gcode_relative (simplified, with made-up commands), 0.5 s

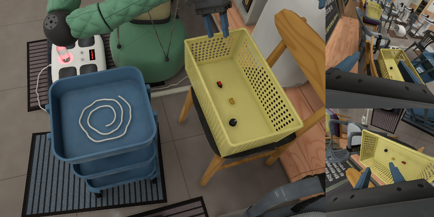R 617 236 828, 53 30 -80, -52 -63 -58, 52. L 568 631 892, 89 -14 -43, -11 -99 9, 110. Camera 1242 13 1471, -47 4 -88, 4 100 2

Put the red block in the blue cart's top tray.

T1 G91 G1 X-9.4 Y28.5 Z-100.8 A-20.2 B2.1 C24.0 S47.0
T2 G91 G1 X0.1 Y-0.1 Z0.0
